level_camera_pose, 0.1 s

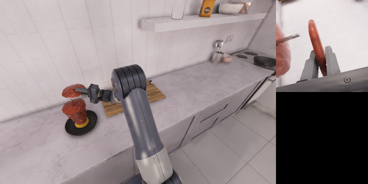R -355 432 533, -99 -10 12, 10 -99 0, 16. Base. Camera 701, 0 63 77, 100 0 0
R411608383401490512510401500016 B500500500

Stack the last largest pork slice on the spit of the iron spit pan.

R407610378401488506512401500015
